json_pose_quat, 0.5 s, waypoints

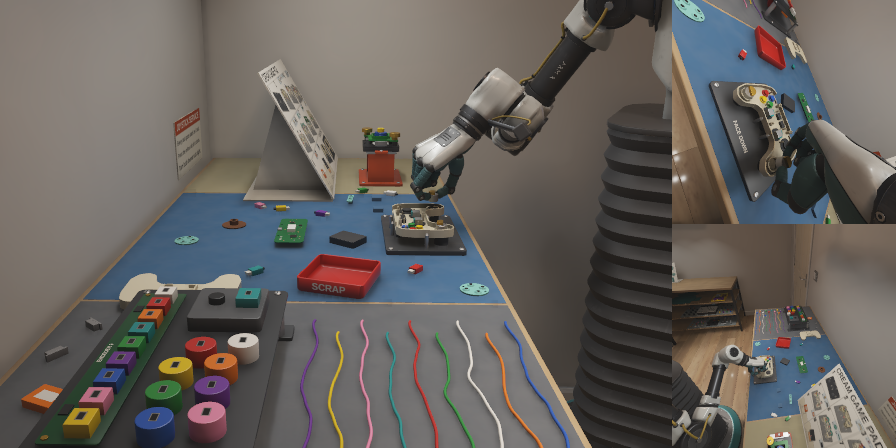R 335 -410 49, -14 -24 -96, 87 -50 0, 5, tips 18 32 106, 18 60 108, 7 43 69, -10 42 61, -22 40 55. Base. Camera 1395 29 372, -81 -49 -31, -52 85 0
{"arm": {"position": [0.335, -0.410, 0.049], "rotation": [0.069, 0.857, 0.495, -0.124], "gripper": 0.005, "thumb": [0.018, 0.032, 0.106], "index": [0.018, 0.060, 0.108], "middle": [0.007, 0.043, 0.069], "ring": [-0.010, 0.042, 0.061], "little": [-0.022, 0.040, 0.055]}, "base": [0.000, 0.000, 0.000]}

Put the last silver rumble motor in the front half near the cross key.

{"arm": {"position": [0.335, -0.410, 0.037], "rotation": [0.069, 0.855, 0.499, -0.123], "gripper": 0.003, "thumb": [0.018, 0.033, 0.106], "index": [0.019, 0.056, 0.106]}}
